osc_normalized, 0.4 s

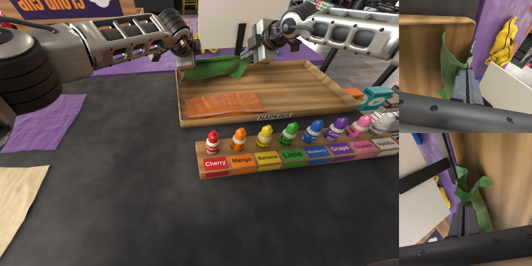R 689 -249 105, 70 26 -66, -69 0 -73, 2. L 694 -66 99, 70 -27 -66, 68 -1 73, 2. Base. Head -8 48. Camera 118 -11 366, 66 -9 -74, -14 -99 0

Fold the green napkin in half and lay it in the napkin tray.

[-0.053, -0.001, -0.021, 0.003, 0.048, 0.002, 1.00, -0.060, 0.003, -0.014, 0.008, 0.050, -0.002, 1.00, 0.000, 0.000, 0.000, 0.000, 0.000]
